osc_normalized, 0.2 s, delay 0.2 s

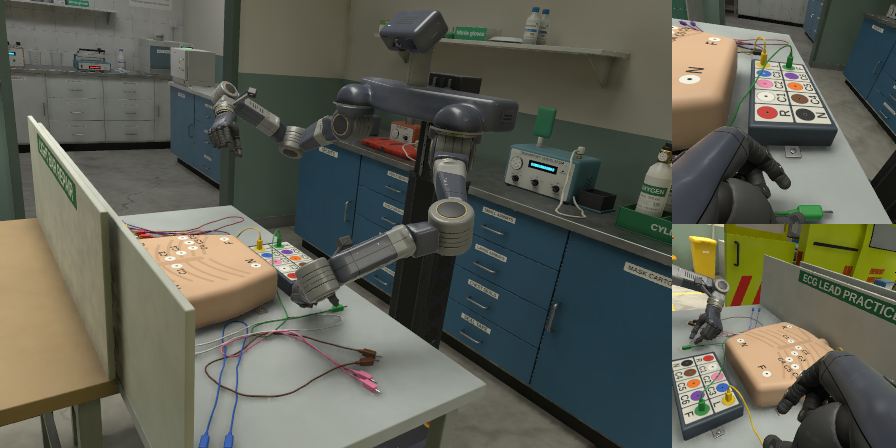R 415 -322 258, -19 50 -85, 75 63 21, 11, tips 15 28 124, 15 65 125, 7 44 74, -10 40 66, -21 39 59. L 429 223 39, -70 -13 -70, -18 98 0, 13, tips 15 -27 125, 15 -67 126, 7 -44 74, -10 -40 66, -21 -39 60. Base. Camera 1072 1078 590, -57 -76 -33, -82 57 10

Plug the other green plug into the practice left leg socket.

[0.000, 0.000, 0.000, 0.000, 0.000, 0.000, 0.75, 0.000, 0.000, 0.000, 0.000, 0.000, 0.000, 0.000, 0.000, 0.000, 0.000, 0.000, 0.000, 0.000, 0.000, 0.000, -0.055, -0.002, -0.062, 0.001, -0.001, -0.014, 0.73, 0.000, 0.000, 0.000, 0.000, 0.000, 0.000, 0.000, 0.000, 0.000, 0.000, 0.000, 0.000, 0.000, 0.000, 0.000, 0.000, 0.000, 0.000]
